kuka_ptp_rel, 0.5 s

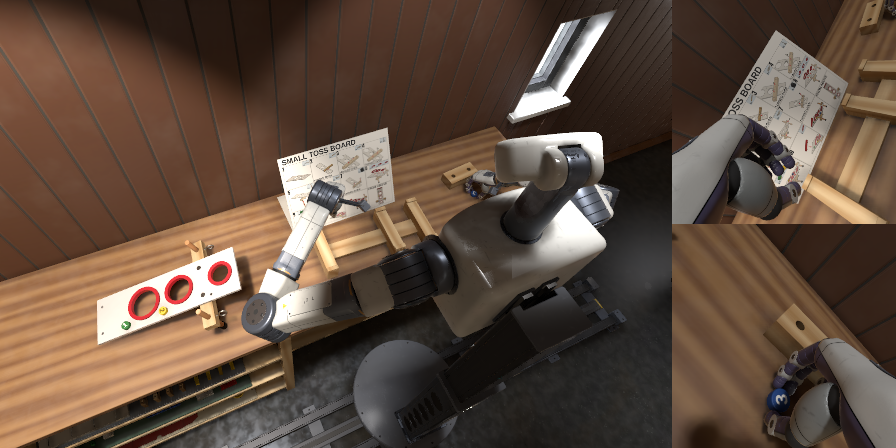R joints 18 54 -48 63 92 -21 -36, 500 -462 21, 0 0 -100, 96 28 0, 25, tips 16 26 124, 23 66 125, 6 66 125, -10 40 66, -21 39 60. L joints 23 52 -31 127 51 -72 14, 455 187 303, 0 0 -100, -81 59 0, 14, tips 15 -32 124, 21 -62 125, 4 -62 125, -12 -62 121, -27 -64 109. Torso joints 902. Base. Camera -198 542 1362, 48 -27 -84, -40 -91 6

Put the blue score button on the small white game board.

R: PTP_REL {A1 0.01, A2 -0.02, A3 0.01, A4 -0.04, A5 0.04, A6 -0.01, A7 -0.06}
R: GRIP(19.8)
R: SET_thumb({thumb_x 0.2, thumb_y 2.1, thumb_z -0.2})
R: SET_index({index_x 0.0, index_y -3.7, index_z 0.0})
R: SET_middle({middle_x 0.0, middle_y -2.6, middle_z 0.2})
L: GRIP(14.9)
